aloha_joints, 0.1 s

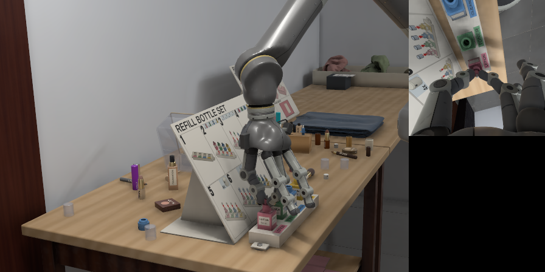R joints -42 41 17 95 -24 55 -113, 385 481 103, -7 3 -100, -94 35 7, 5, tips 0 -16 175, 30 95 176, 0 13 178, -30 101 174. Torso joints 749. Base. Camera -64 1630 543, 45 -86 -24, -89 -46 -3
[-0.726, 0.715, 0.295, 1.656, -0.420, 0.954, -1.970, 0.03, 0.000, -0.016, 0.175, 0.030, 0.095, 0.176, 0.000, 0.013, 0.178, -0.030, 0.101, 0.174, 0.749, 0.000, 0.000, 0.000]

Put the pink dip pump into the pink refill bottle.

[-0.726, 0.716, 0.295, 1.655, -0.421, 0.953, -1.970, 0.00, 0.000, -0.015, 0.175, 0.030, 0.094, 0.176, 0.000, 0.011, 0.177, -0.030, 0.103, 0.174, 0.749, 0.000, 0.000, 0.000]
